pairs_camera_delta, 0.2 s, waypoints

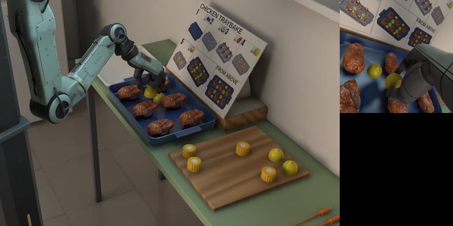R -71 -87 1837, -1 83 56, 100 1 0, 24, tips 19 27 148, 20 86 150, 8 53 76, -13 51 67. Base. Camera 1900, 2 -83 -56

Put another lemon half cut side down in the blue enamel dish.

position x=-22 y=-8 z=+18 rotation rx=+0.0 ry=-0.4 rz=+0.6 grip=-15 thumb thumb_x=+0 thumb_y=+10 thumb_z=-2 index index_x=+1 index_y=-10 index_z=-2 middle middle_x=+0 middle_y=+0 middle_z=+0 ring ring_x=+0 ring_y=+0 ring_z=+0 | base forward=+0 left=+0 turn_left=+0.0
